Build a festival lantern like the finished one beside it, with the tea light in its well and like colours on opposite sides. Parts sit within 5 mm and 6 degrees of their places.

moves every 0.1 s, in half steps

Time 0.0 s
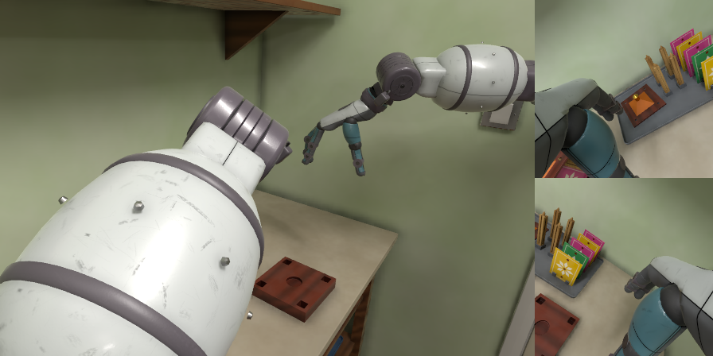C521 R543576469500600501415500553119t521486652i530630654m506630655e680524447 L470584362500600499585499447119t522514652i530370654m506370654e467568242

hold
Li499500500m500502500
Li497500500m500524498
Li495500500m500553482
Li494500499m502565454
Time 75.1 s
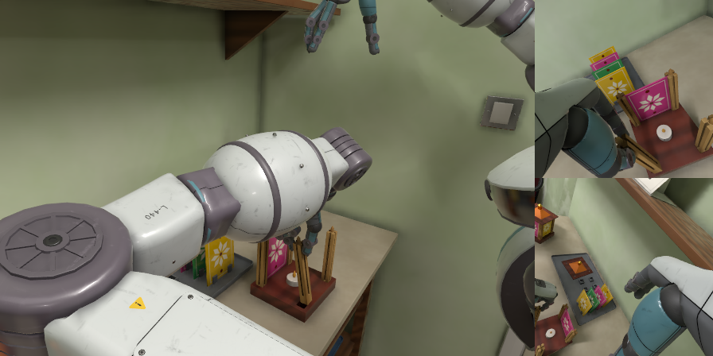C521 R542507473500600500400500496119t521486652i530630654m506630655e658513453 L520609420519598504583486447005t521461653i524426655m509445579e456555316

L493508495
L493506497
L492506500
L492504500
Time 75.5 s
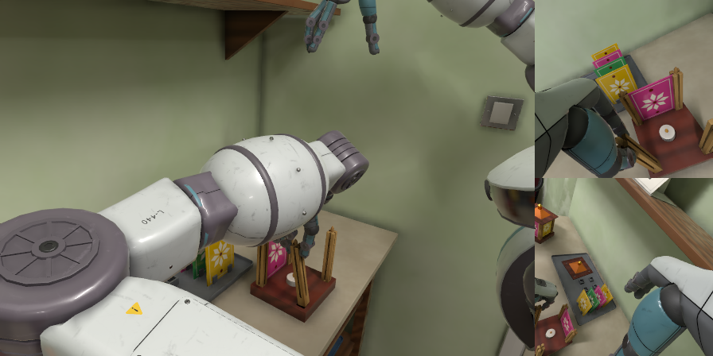C521 R542507473500600500400500496119t521486652i530630654m506630655e658513453 L518610419519598504584486448006t522461653i525426655m509444579e455556316

L494504499
L494504499
L500506500498500502500
L506504501499498506500
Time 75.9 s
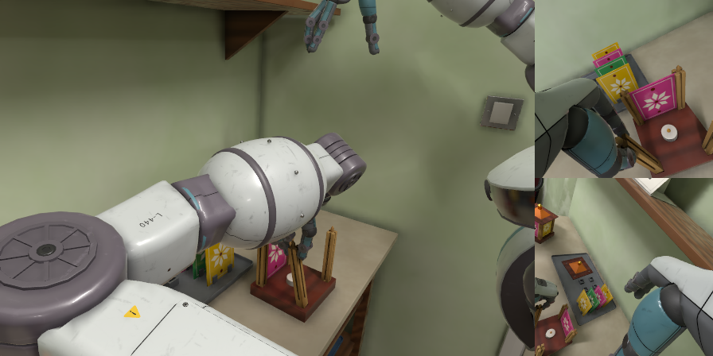C521 R541507473500600500400500496119t521486652i530630654m506630655e658513453 L517611419518598504585487448006t522461653i525426655m509444579e455557315

L513502501498500509500
L515502503498500509500
L513502503500500508500
L513502501500500508500
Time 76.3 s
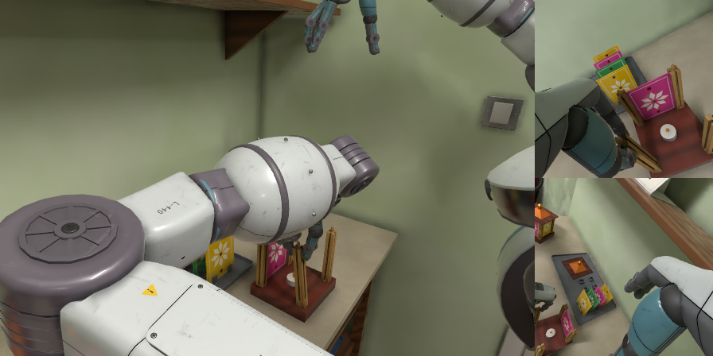C521 R542507473500600500400500496119t521486652i530630654m506630655e658513453 L520611420512599503585491448006t522461653i525426655m509444579e457555319

L512504500500500508500
L513504501499500506500
L513504503499500506500
L513504503497500507500
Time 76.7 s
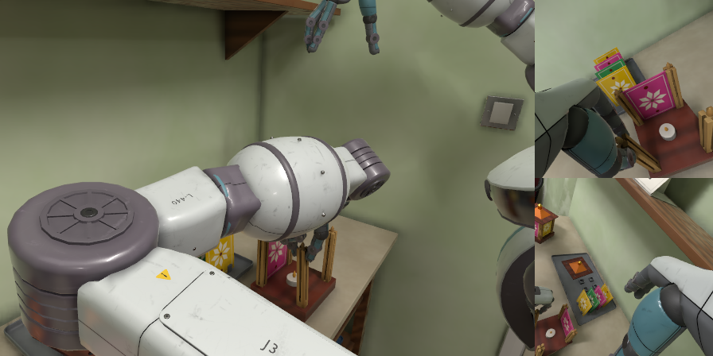C521 R541507473500600500400500496119t521486652i530630654m506630655e658513453 L522612420507600503586496448006t522461653i525426655m509444579e459553323

L513506501498500509500
L513506501500500508500e514484518
L513506501499500506500
L511508502499500504500
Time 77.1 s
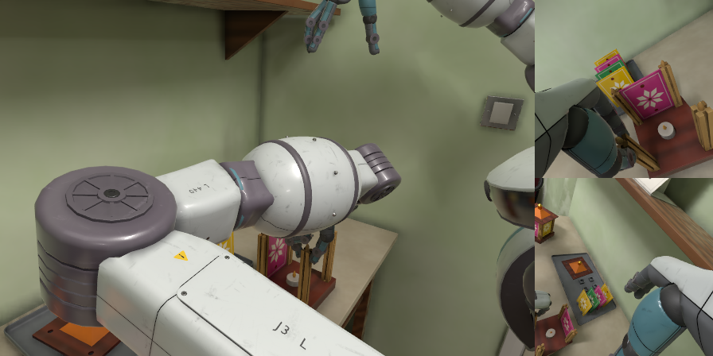C521 R542507473500600500400500496119t521486652i530630654m506630655e658513453 L524613420501600501586499449006t522461653i525426655m509444579e462550327

L506510501499500504500
L504512499
L502508500
L502506500
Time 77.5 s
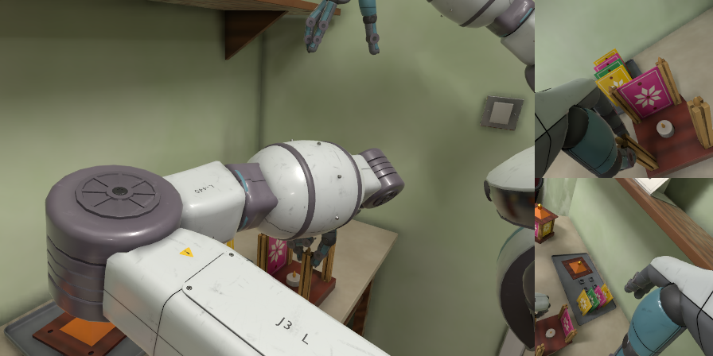C521 R541507473500600500400500496119t521486652i530630654m506630655e658513453 L525615420500600501586501448006t522461653i525426655m509444579e463550329

L500504500
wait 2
Lt501494498i501506498
Lt499500500i500501500
Lt500501500i500499500
hold
Lt501501500i500499500
Li500499500
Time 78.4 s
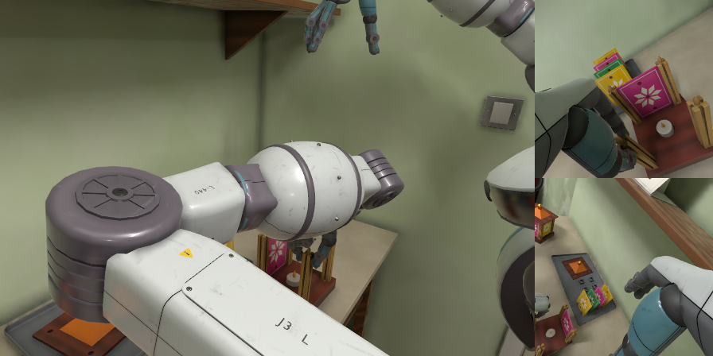C521 R542507473500600500400500496119t521486652i530630654m506630655e658513453 L525616420500600501586501448009t522464653i524424655m509444579e463551329

Lt500502500i499498500
Li500498500
Lt500501500i500498500m500501502
Lt500499500i500498500m500501507
Lt499499500i499498500m500500507
Lm500500508
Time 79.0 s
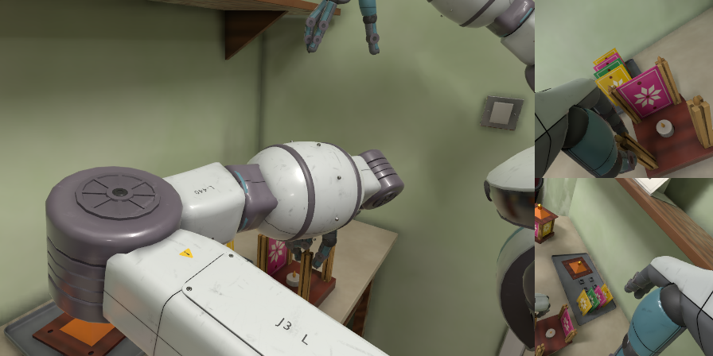C521 R542507473500600500400500496119t521486652i530630654m506630655e658513453 L525616420500600501586501448011t522464653i524421655m509445585e463551329

L500488500m500499504
L500466500m500500503
L500446502m500500503
L498434502e508458488
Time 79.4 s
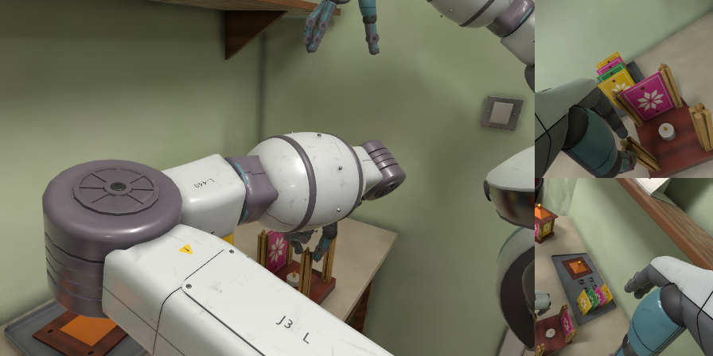C521 R541507473500600500400500496119t521486652i530630654m506630655e658513453 L525610421500600501586501448011t521464653i523420655m509445590e463548328

L484438511e508462488
L461448527500498502500m500501502
L437468542500496502500
L419486552500496502500
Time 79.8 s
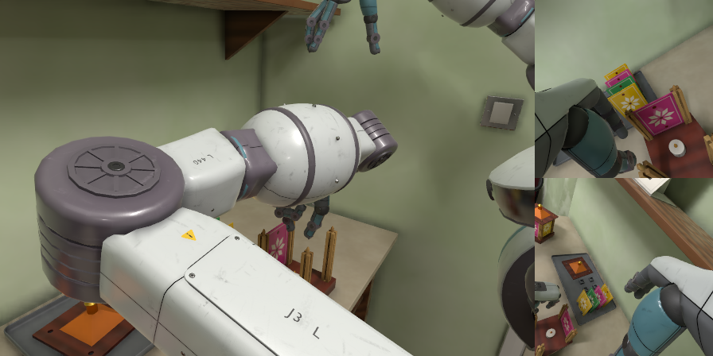C521 R542507473500600500400500496119t521486652i530630654m506630655e658513453 L518599425499600501586501450011t521464653i523420655m509446593e464543326

L410498557500494500500e493510493
L408500558500494502500e496510499
L410498559e498508502
L410500557503496504500e499512506
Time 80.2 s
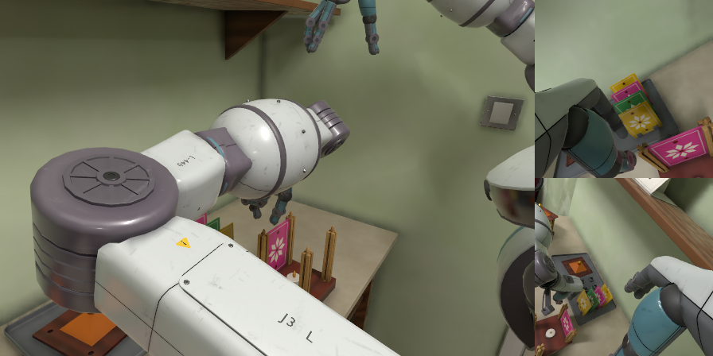C521 R541507473500600500400500496119t521486652i530630654m506630655e658513453 L499598438499600500588501452011t521464653i523420655m509446593e463545326

L410500557503494504500e503512514
L408500560e503514516
L410500559503496504500e506512517
L410502559503496504500e510516527
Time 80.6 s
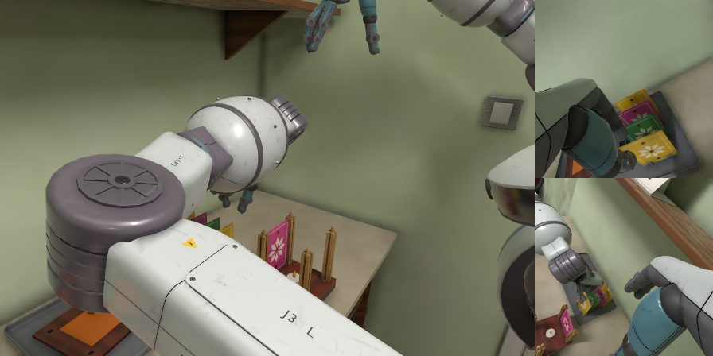C521 R541507473500600500400500496119t521486652i530630654m506630655e658513453 L480598450498600500589502455011t521464653i523420655m509446593e464548329

L410502559503494504500e512516528
L410502559503494504500e517510535
L416512556e518514537
L423526551503496504500
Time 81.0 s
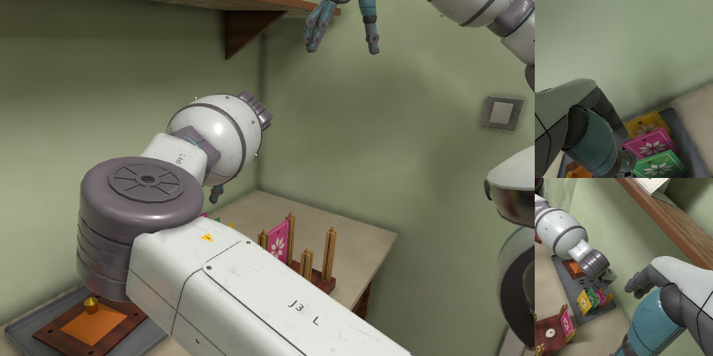C521 R541507473500600500400500496119t521486652i530630654m506630655e658513453 L462599462497600500591503459011t521464653i523420655m509446593e467551336

L443544538
L466554523
L488554509
L498544502
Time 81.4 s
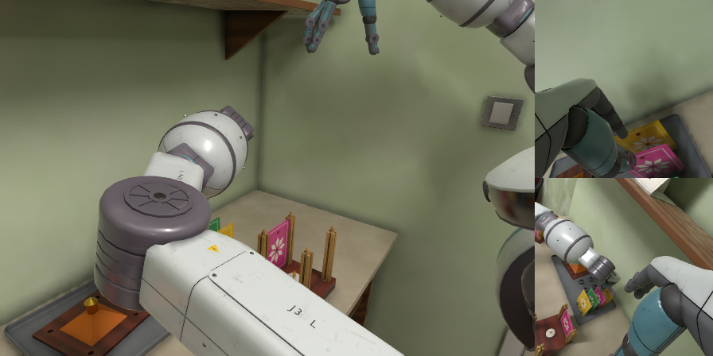C521 R541507473500600500400500496119t521486652i530630654m506630655e658513453 L453609467496600501591504460011t521464653i523420655m509446593e468558340

L500526500e496504501
Le500496500
L502502500500500500500
hold
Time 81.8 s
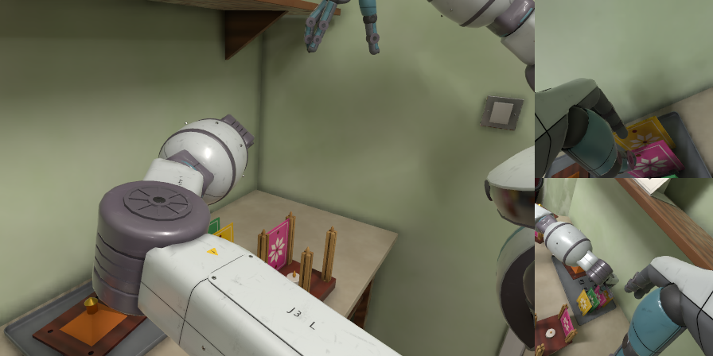C521 R542507473500600500400500496119t521486652i530630654m506630655e658513453 L453612467495600501591505460011t521464653i523420655m509446593e468559340

hold
L500514500t500496500i500504500
L500528500t500495500i500505500
L500540500498498500500t500495500i501505500
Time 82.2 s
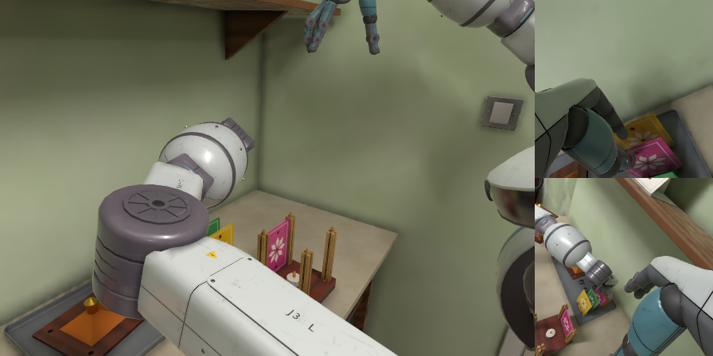C521 R542507473500600500400500496119t521486652i530630654m506630655e658513453 L454615467496600501591505460006t521461653i523423655m509446593e467560340

L500538500t500495500i501505500
L500530500500500500500t500496500i501505500
L500522500t500496500i501505500
Lt500495500i501505500
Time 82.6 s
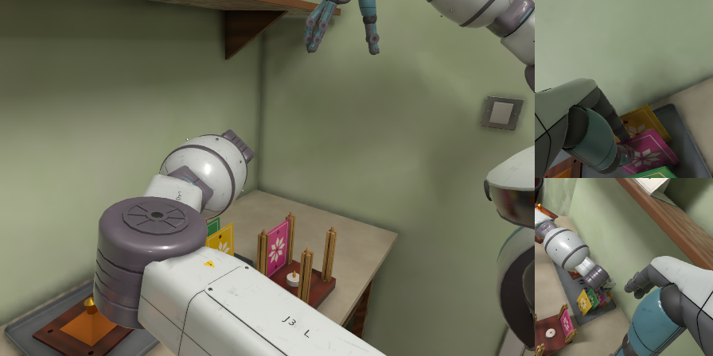C521 R541507473500600500400500496119t521486652i530630654m506630655e658513453 L453622467496600501592504460000t522456653i525429655m509446593e467564340

Lt500495500i500505500
L500498500t500495500i500505500
Lt500498499i500503499
Lt500494497i501507497m500500498
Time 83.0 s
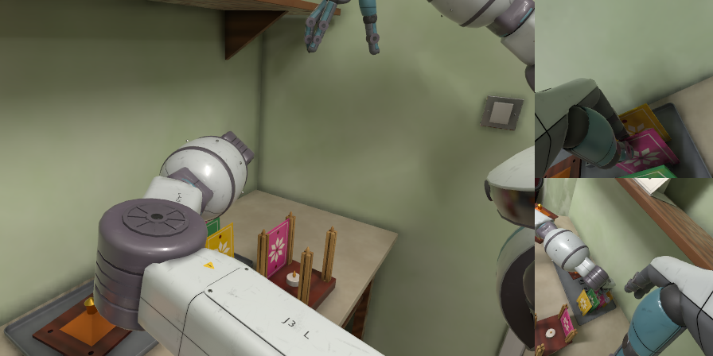C521 R542507473500600500400500496119t521486652i530630654m506630655e658513453 L454622467495600501592505460000t521453654i525433656m509446593e467564340

Lt501489496i502511496m500501496
L500496500t501487495i502512495
L500476500m500500496
L500450500t501488496m500500496e507468503
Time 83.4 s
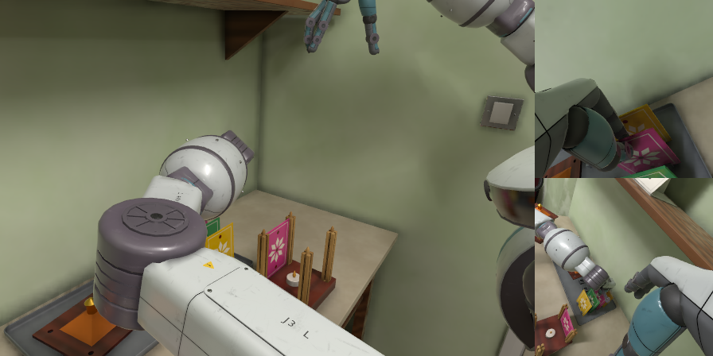C521 R541507473500600500400500496119t521486652i530630654m506630655e658513453 L453621467496600501592504460000t521451652i525434655m509447588e467564340

L505422505i502512496m500500496
L511404512m500500496
L514396520
L517396525m500500496e535448523
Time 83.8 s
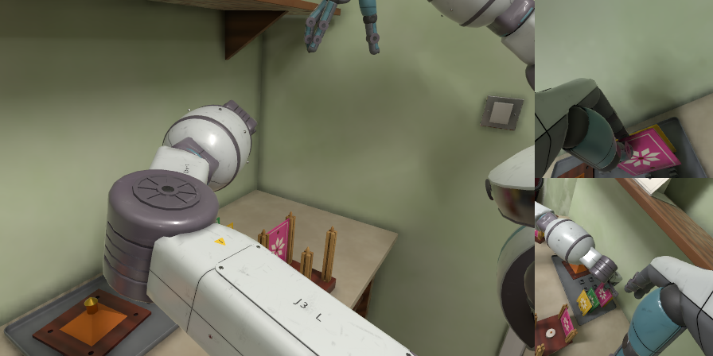C521 R542507473500600500400500496119t521486652i530630654m506630655e658513453 L455602469496600501592504460000t521451653i525434655m509446583e471555343

L519402525e538450527
L522414516e532456518
L538434494502500500500m500499498e511466496
L555448470504500499500e492466473
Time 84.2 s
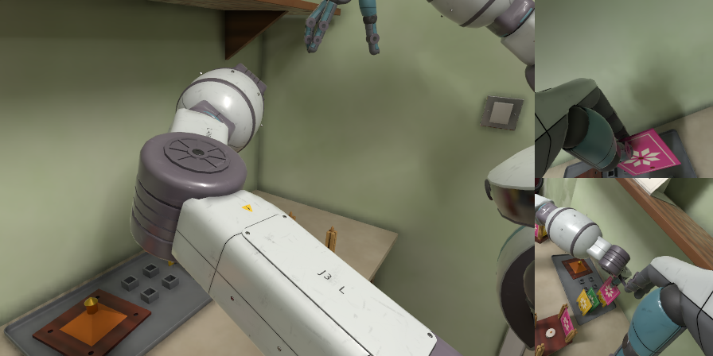C521 R542507473500600500400500496119t521486652i530630654m506630655e658513453 L461584472496600501592504460000t521451653i525434655m509446580e477545346

L571462449506502499500e475468450
L582470434507502496500t502488496m500499499e468474443
L588476431507502494500e470478445
L588476431507500494500e476482452
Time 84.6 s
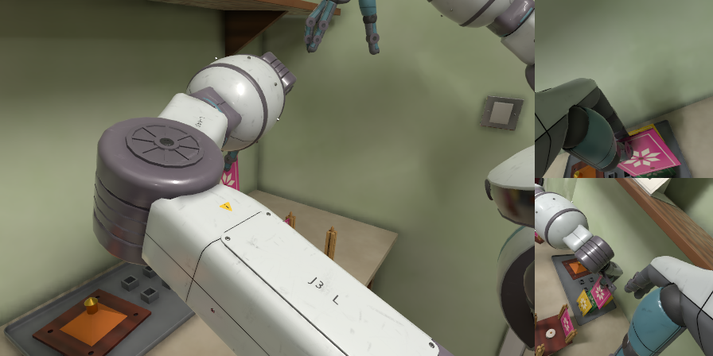C521 R541507473500600500400500496119t521486652i530630654m506630655e658513453 L477577460497600507591506460000t521451653i525434655m509445579e471540335

L588476433505500495500e483478457
L590480432505502493500e486480462
L593484436505502493500e490484469
L595490437505502495500e494488479
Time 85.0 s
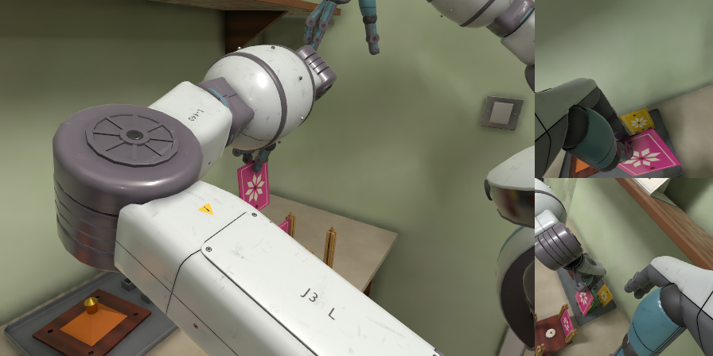C521 R542507473500600500400500496119t521486652i530630654m506630655e658513453 L493573449500599512591505459000t521451653i525434655m509445578e468535327

L598496443505500495500e500488490
L601502446505500495500e503488495
L602506448505502495500e507490503
L596506452505502495500e507490503
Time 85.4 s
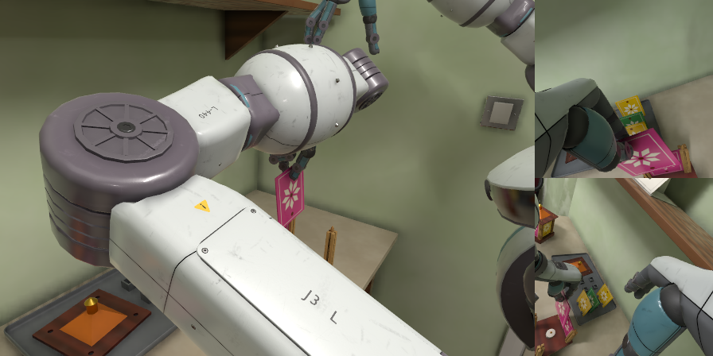C521 R542507473500600500400500496119t521486652i530630654m506630655e658513453 L516572436502598518591506459000t521451653i525434655m509445578e468533325

L581506459503502495500
L565510466503502495500
L541518479
L518522490
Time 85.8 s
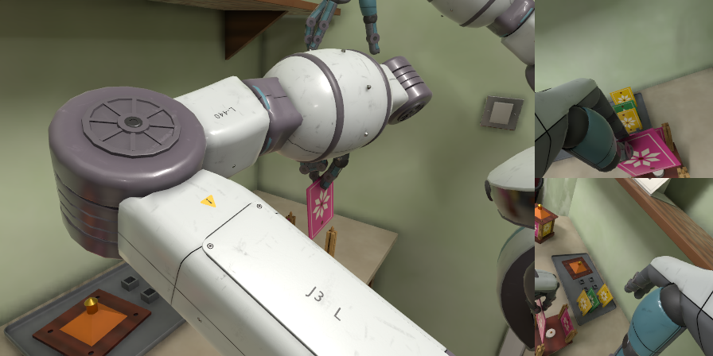C521 R542507473500600500400500496119t521486652i530630654m506630655e658513453 L530574429504598521591505458000t521451653i525434655m509445578e469532327

L504516499
L500506500
hold
hold
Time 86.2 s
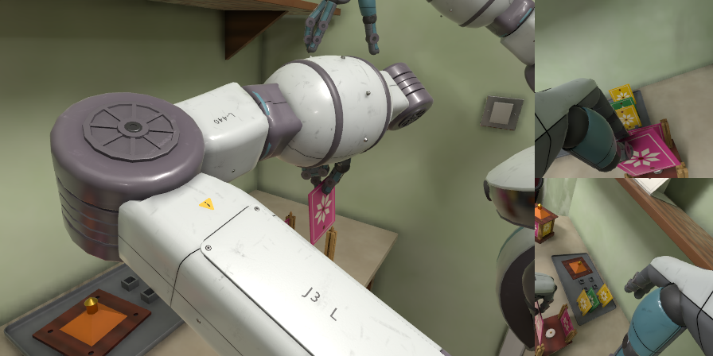C521 R541507473500600500400500496119t521486652i530630654m506630655e658513453 L530576428505598520591504458000t521451653i525434655m509445578e469533327

L500502500500498500500
L500506500500496502500
L500508500501496504500
L502506500501498504500
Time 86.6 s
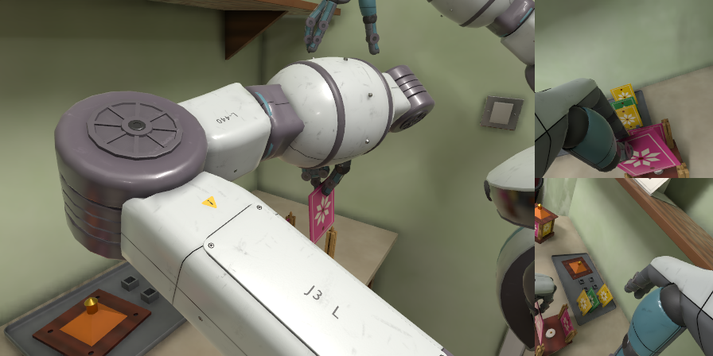C521 R541507473500600500400500496119t521486652i530630654m506630655e658513453 L530577428503598521591505460000t521451653i525434655m509445578e470533328

L502506500
L500508500500498502500
L498512500
L498510498
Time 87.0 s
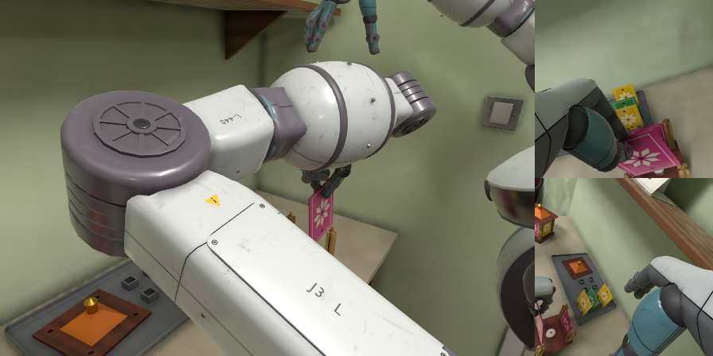C521 R542507473500600500400500496119t521486652i530630654m506630655e658513453 L530579428502598521592507461000t521451653i525434655m509445578e470533329

L497508496498500500500
L502504498496500503500
L508504500495500505500e512484508
L511502502493500506500
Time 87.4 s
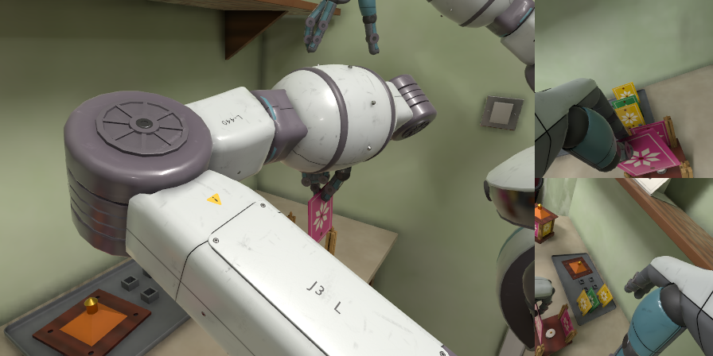C521 R541507473500600500400500496119t521486652i530630654m506630655e658513453 L531580428500598519592508461000t521451653i525434655m509445578e471532329

L509502502491500506500
L505506503489500508500
L504506507489500508500
L506504509489500506500
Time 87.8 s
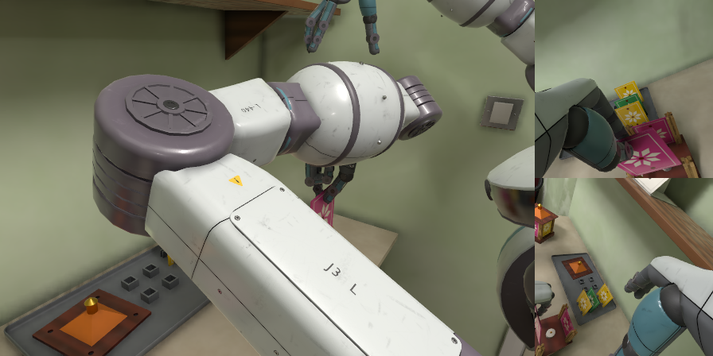C521 R541507473500600500400500496119t521486652i530630654m506630655e658513453 L532581428495599512591510460000t521451653i525434655m509445578e475530333

L508504511491500506500
L508504511493500506500
L508504511495500505500
L508504511496500503500e519484510
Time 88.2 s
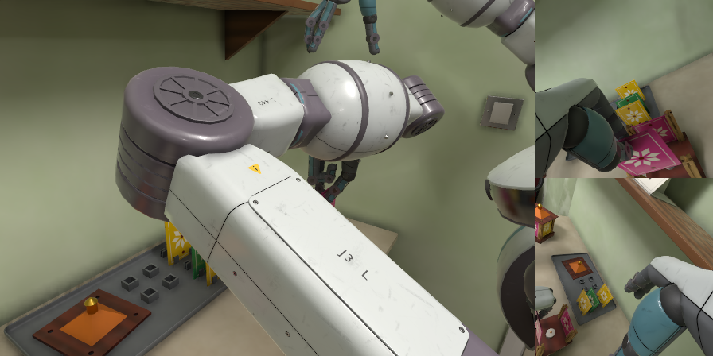C521 R542507473500600500400500496119t521486652i530630654m506630655e658513453 L533582430491599506591511460000t521451653i525434655m509445578e479528337

L508502511496500503500e518480507
L506500509e517480505
L502502508e513484501
L495504507e509482496
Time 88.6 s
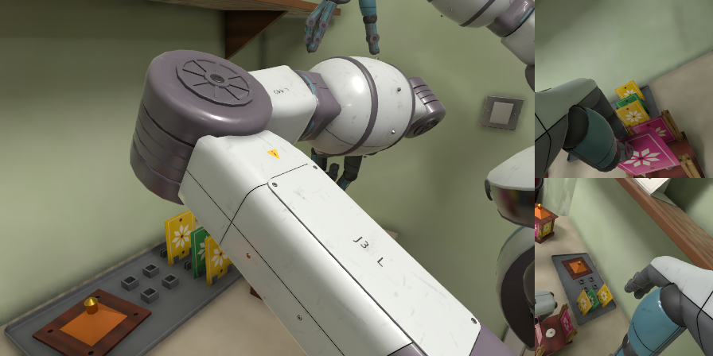C521 R542507473500600500400500496119t521486652i530630654m506630655e658513453 L534583432490599505591511459000t521451653i525434655m509445578e482524339

L497506505e505488497
L500508500e502496500
L504510497
L502506500
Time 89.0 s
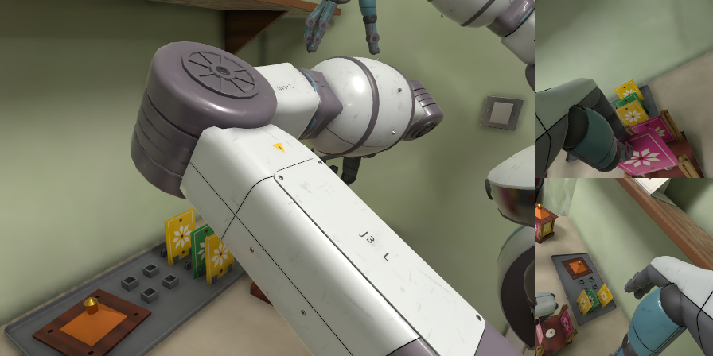C521 R542507473500600500400500496119t521486652i530630654m506630655e658513453 L534584433490599505591511459000t521451653i525434655m509445578e483523338

hold
hold
L500520500
L500542500
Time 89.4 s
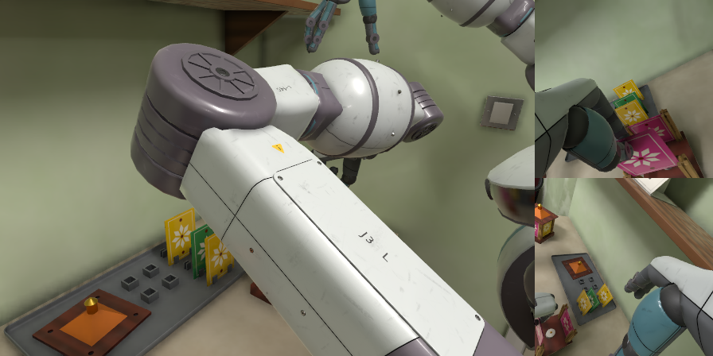C521 R542507473500600500400500496119t521486652i530630654m506630655e658513453 L534586433490599505591511460000t521451653i525434655m509445578e483524339

L500562500
L500572500e493530514
L498580498e493532516
L500578498e491536516
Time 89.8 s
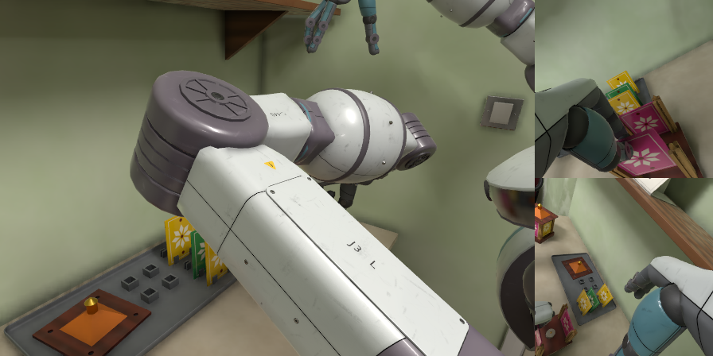C521 R541507473500600500400500496119t521486652i530630654m506630655e658513453 L534600433490599505591511459000t521451653i525434655m509445578e481530342

L500572498e493534516
L500562498e497526513
L500546500e498520511
L500532500e498518509
